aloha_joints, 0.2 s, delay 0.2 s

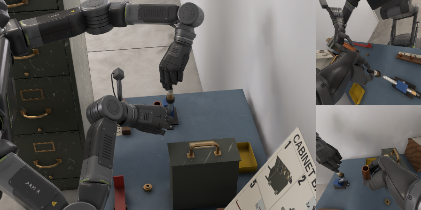R joints 73 46 -62 128 -140 72 -68, 495 -62 229, 23 68 -70, 95 -32 -1, 20, tips 16 29 124, 21 64 125, 4 64 125, -12 59 122, -28 61 110. L joints 99 16 -84 42 125 -104 -97, 560 104 208, 0 -1 -100, 64 77 -1, 9, tips 15 -30 124, 15 -64 125, 6 -44 74, -10 -40 66, -22 -39 60. Torso joints 232. Base. Camera 355 -1179 1185, 10 77 -63, 99 -15 -3
[1.728, 0.276, -1.468, 0.736, 2.178, -1.807, -1.690, 0.09, 0.015, -0.030, 0.124, 0.015, -0.064, 0.125, 0.006, -0.044, 0.074, -0.010, -0.040, 0.066, -0.022, -0.039, 0.060, 1.270, 0.800, -1.080, 2.237, -2.437, 1.263, -1.186, 0.21, 0.016, 0.029, 0.124, 0.021, 0.064, 0.125, 0.004, 0.064, 0.125, -0.012, 0.059, 0.122, -0.028, 0.061, 0.110, 0.232, 0.000, 0.000, 0.000]

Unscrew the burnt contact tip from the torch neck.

[1.732, 0.269, -1.471, 0.724, 2.173, -1.816, -1.697, 0.09, 0.015, -0.030, 0.124, 0.015, -0.064, 0.125, 0.006, -0.044, 0.074, -0.010, -0.040, 0.066, -0.021, -0.038, 0.059, 1.270, 0.800, -1.079, 2.237, -2.435, 1.262, -1.187, 0.05, 0.017, 0.044, 0.120, 0.021, 0.053, 0.122, 0.004, 0.059, 0.123, -0.012, 0.059, 0.122, -0.028, 0.061, 0.110, 0.232, 0.000, 0.000, 0.000]
